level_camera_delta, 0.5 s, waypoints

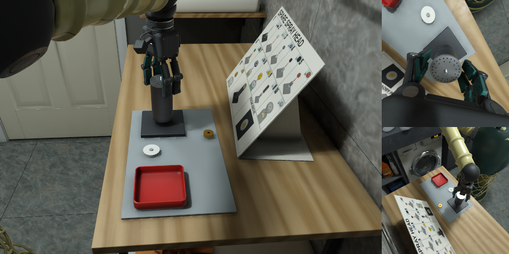R -66 402 741, 0 100 1, -63 -1 77, 72. Camera 540, 1 59 81, 100 -2 0

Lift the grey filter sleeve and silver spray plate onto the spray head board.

R499500500500499500480
